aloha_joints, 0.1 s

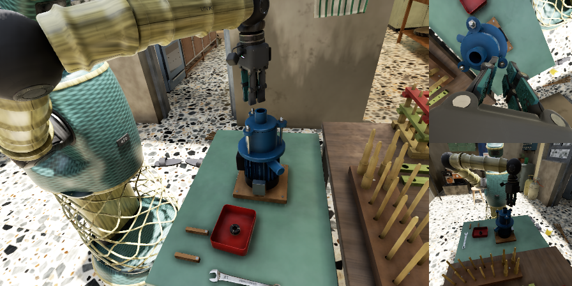R joints 125 15 76 91 -56 -86 23, 682 124 304, 0 0 -100, -74 67 0, 20. Torso joints 449. Camera 891 -493 597, -42 71 -57, 89 43 -13
[2.187, 0.254, 1.323, 1.581, -0.977, -1.509, 0.398, 0.18, 0.449]

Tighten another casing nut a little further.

[2.169, 0.258, 1.320, 1.612, -0.997, -1.484, 0.378, 0.18, 0.448]
